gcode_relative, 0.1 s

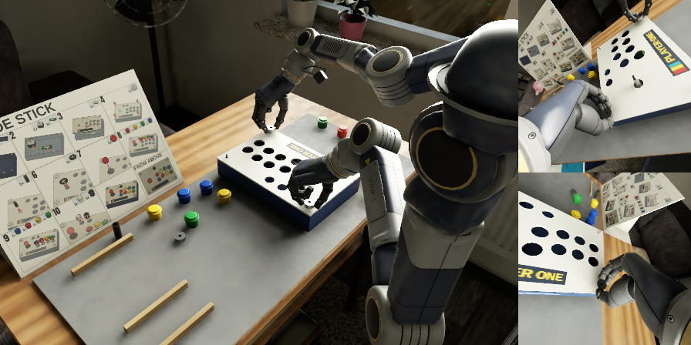R 622 -133 81, 0 0 -100, 40 92 0, 16, tips 16 31 124, 24 64 125, 6 60 124, -9 40 64, -21 39 58. L 358 33 83, 0 -1 -100, -98 -22 0, 19, tips 15 -29 124, 24 -62 125, 6 -63 125, -10 -40 66, -21 -39 59. Base. Camera -35 630 715, 53 -58 -62, -73 -68 2

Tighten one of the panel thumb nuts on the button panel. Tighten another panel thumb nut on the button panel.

T1 G91 G1 X-0.6 Y-0.8 Z-0.4 A0.1 B0.2 C-10.3 S0.0
T1 M100 (ring) 0.0 0.0 -1.2
T2 G91 G1 X-1.0 Y0.4 Z-0.3 A0.1 B0.0 C-10.6 S0.6
T2 M100 (thumb) 1.2 -5.6 -3.3
T2 M100 (index) -0.2 2.7 -1.1
T2 M100 (middle) -0.7 2.0 -1.4
T2 M100 (little) 1.0 1.0 -1.0
